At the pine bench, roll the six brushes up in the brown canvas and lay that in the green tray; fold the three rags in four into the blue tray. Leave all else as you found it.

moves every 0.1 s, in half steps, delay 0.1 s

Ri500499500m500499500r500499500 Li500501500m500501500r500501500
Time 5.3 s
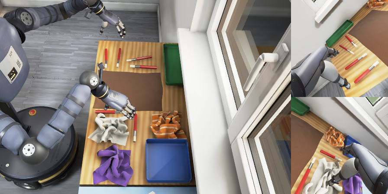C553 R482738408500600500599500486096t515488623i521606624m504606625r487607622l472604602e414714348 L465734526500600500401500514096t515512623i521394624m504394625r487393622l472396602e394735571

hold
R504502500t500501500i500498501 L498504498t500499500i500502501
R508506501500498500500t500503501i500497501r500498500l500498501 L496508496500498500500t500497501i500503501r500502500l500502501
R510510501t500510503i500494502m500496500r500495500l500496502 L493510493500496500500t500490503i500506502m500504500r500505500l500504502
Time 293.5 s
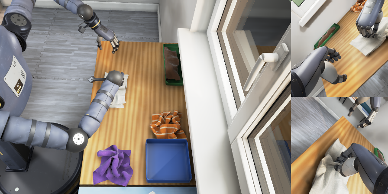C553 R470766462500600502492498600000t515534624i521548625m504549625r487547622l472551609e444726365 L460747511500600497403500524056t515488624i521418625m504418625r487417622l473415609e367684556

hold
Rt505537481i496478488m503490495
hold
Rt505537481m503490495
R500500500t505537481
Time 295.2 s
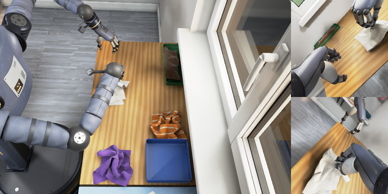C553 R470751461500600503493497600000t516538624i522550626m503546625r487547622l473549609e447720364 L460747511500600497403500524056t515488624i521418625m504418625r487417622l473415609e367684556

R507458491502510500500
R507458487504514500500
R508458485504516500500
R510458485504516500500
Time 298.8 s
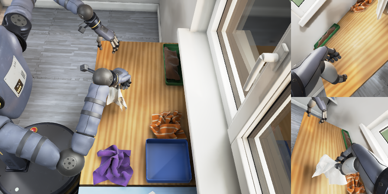C553 R480728433504600508550491586000t516538624i522550626m503546625r487547622l473549609e446713337 L460747511500600497403500524056t515488624i521418625m504418625r487417622l473415609e367684556

R517494436500532500500
R517496436500530500500
R519496432500530500500
R522498429500530502500
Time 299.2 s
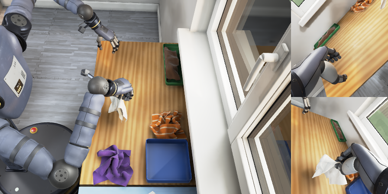C553 R484727418506600507569491572000t516538624i522550626m503546625r487547622l473549609e442713327 L460747511500600497403500524056t515488624i521418625m504418625r487417622l473415609e367684556

R526500429498528502500e479490458
R528500426498528500500
R528500424498530500500
R528502423498530502500
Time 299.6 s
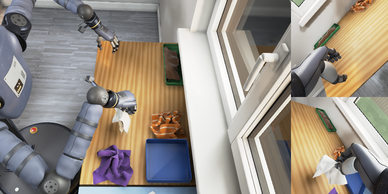C553 R490727402506600505583492555000t516538624i522550626m503546625r487547622l473549609e437712318 L460747511500600497403500524056t515488624i521418625m504418625r487417622l473415609e367684556

R530502422498530502500
R530502424498530502500
R530502424498530502500
R530502424498528502500
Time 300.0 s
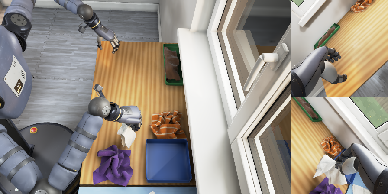C553 R496727385506600503594494534000t516538624i522550626m503546625r487547622l473549609e432711311 L460747511500600497403500524056t515488624i521418625m504418625r487417622l473415609e367684556

R530504428500528502500
R529506438500526502500
R531512456498520502500
R531516472498514502500
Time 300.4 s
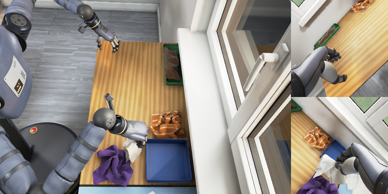C553 R503728369504600502599496514000t516538624i522550626m503546625r487547622l473549609e429710307 L460747510500600497403500524056t515488624i521418625m504418625r487417622l473415609e367684556

R531520487498512504500e511496511
R531522493498510504500
R532522497500506504500
R530522499500504504500
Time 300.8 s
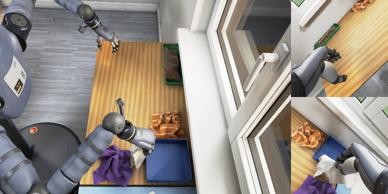C553 R510733365501600500600499504000t516538624i522550626m503546625r487547622l473549609e431710309 L460747511500600497403500524056t515488624i521418625m504418625r487417622l473415609e367684556

R528522499500504502500
R528520499
R526520499
R526520501
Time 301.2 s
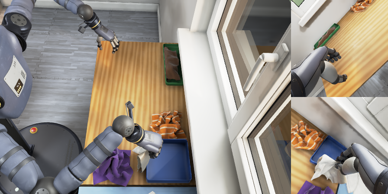C553 R516738365499600501600501502000t516538624i522550626m503546625r487547622l473549609e433711313 L460747511500600497403500524056t515488624i521418625m504418625r487417622l473415609e367684556

R528522501
R528522501
R526520501
R526518499
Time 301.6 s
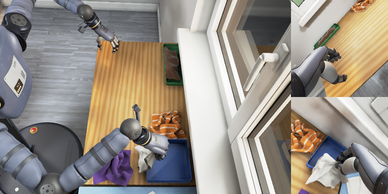C553 R522742365499600501600501502000t516538624i522550626m503546625r487547622l473549609e436712316 L460747511500600497403500524056t515488624i521418625m504418625r487417622l473415609e367684556

R526520499
R526520499
R524520501
R522518502
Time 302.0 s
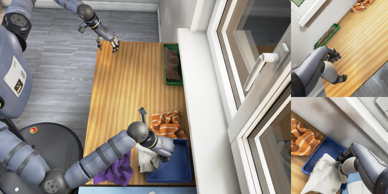C553 R528747365499600501600501502000t516538624i522550626m503546625r487547622l473549609e438713320 L460747511500600497403500524056t515488624i521418625m504418625r487417622l473415609e367684556

R522518502
R522520500
R520520500
R518516500
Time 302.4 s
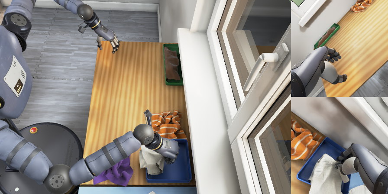C553 R533751365499600501600501502000t516538624i522550626m503546625r487547622l473549609e440714324 L460747511500600497403500524056t515488624i521418625m504418625r487417622l473415609e367684556

R512510501
R506506501
hold
hold
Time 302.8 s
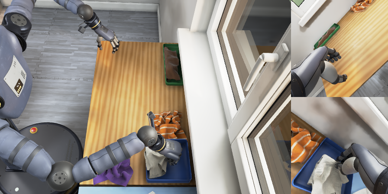C553 R536754365500600501600500502000t516538624i522550626m503546625r487547622l473549609e441715327 L460747511500600497403500524056t515488624i521418625m504418625r487417622l473415609e367684556

R500500498
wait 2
R502500500
R506502499
R512506501498500500500
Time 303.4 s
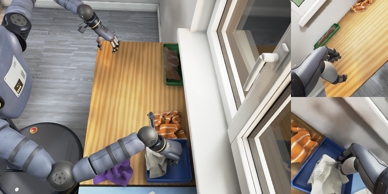C553 R537754365500600501600500502000t516538624i522550626m503546625r487547622l473549609e441715327 L460747511500600497403500524056t515488624i521418625m504418625r487417622l473415609e367684556

R516508500
R518508502
R518508500500502502500
R518510500
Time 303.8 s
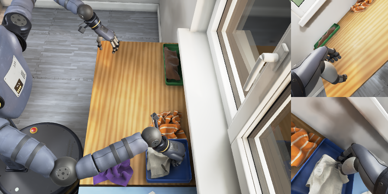C553 R540756365499600500600501502000t516539624i522550626m503546625r487547622l473549609e443714331 L460747511500600497403500524056t515488624i521418625m504418625r487417622l473415609e367684556

R518512500
R518514500498500500500
R516514498498500502500
R514516500
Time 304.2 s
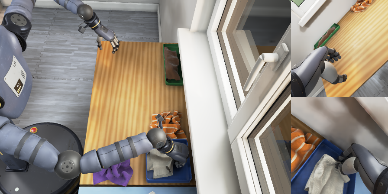C553 R544759365498600499600502501000t516539624i522550626m503546625r487547622l473549609e445713336 L460747511500600497403500524056t515488624i521418625m504418625r487417622l473415609e367684556

R514516500500500502500
R514514500
R514512500500500502500
R508512499
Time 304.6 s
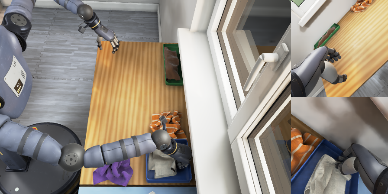C553 R547762365496600500600504501000t516539624i522550626m503546625r487547622l473549609e448712342 L460747511500600497403500524056t515488624i521418625m504418625r487417622l473415609e367684556

R504506502
R502504498
hold
R500500500
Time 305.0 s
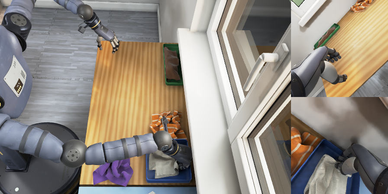C553 R548764365495600500600505501000t516539624i522550626m503546625r487547622l473549609e448711345 L460747511500600497403500524056t515488624i521418625m504418625r487417622l473415609e367684556

hold
Rt504535482
Rt503528487i497482492m502495496r500502500l500502500
Rt501513496i499495497m502503499r500506500l499505500
R498498500t499499501i499507500m501511501r500510500l499510501
Rt499501501i499507501m501508501r500506500l500506500
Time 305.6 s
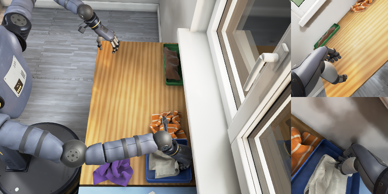C553 R548764365495600500600505501000t516538624i522551626m504549625r487551622l472552609e448711345 L460747511500600497403500524056t515488624i521418625m504418625r487417622l473415609e367684556

R496498498500500498500t500494501i499510498m500513501r500508500l500507500
Rt500496500i499505499m500505500r500503500l501503500
R496498498500500498500t500492500i500507499m500507500r500508500l500508500
Rt500497499i500502500m500503500r500503500l500504500
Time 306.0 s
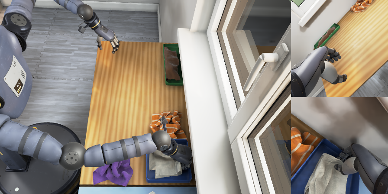C553 R547763365497600500600503501010t515535625i521560625m504560625r487559622l472560609e448712343 L460747511500600497403500524056t515488624i521418625m504418625r487417622l473415609e367684556

R496496500500500498500t500494500i500505500m500506500r500506500l500507500
R496492500t500497500i500502500m500504500l500504500
R496486498500500498500t500495500i500504500m500505500r500505500l500505500
R496478500t500496500i500503500r500504500l500503500
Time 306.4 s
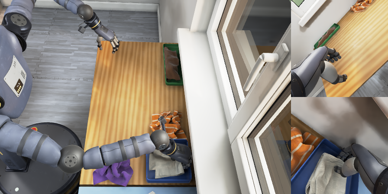C553 R547762365498600499600502501021t515529624i521565625m504566625r487565622l472568609e447713341 L460747511500600497403500524056t515488624i521418625m504418625r487417622l473415609e367684556

R494476501502500498500t500496500i500504500m500503500r500504500l500503500
R492474499t500496500i500504500m500503500r500503500l500503500
R487474493500500498500m500503500r500503500l500503500e491492469
R481472492500500496500t500496500i500503500m500503500r500503500l500504500
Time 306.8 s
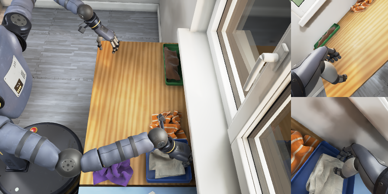C553 R545757365500600500600500501030t515524624i521569625m504569625r487570622l472571609e446712337 L460747511500600497403500524056t515488624i521418625m504418625r487417622l473415609e367684556

R474472487500500496500i500503500m500503500r500503500
R470470485500500496500t500496500i500504500m500504500r500504500l500504500
R470468483502500496500
R470470481502498498500t500496500i500503500m500503500r500503500l500504500
